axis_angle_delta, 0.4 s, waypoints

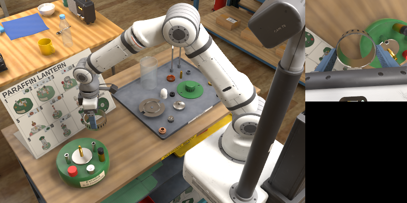R 485 360 173, -1 -1 -100, -81 58 0, 85. Base. Camera -320 721 1074, 56 -45 -69, -63 -78 0

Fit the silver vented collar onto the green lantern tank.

position: -5.4 9.3 2.5; rotation: 0.01 0.07 1.00 3.4; gripper: 7.5
base: 0.0 0.0 0.0
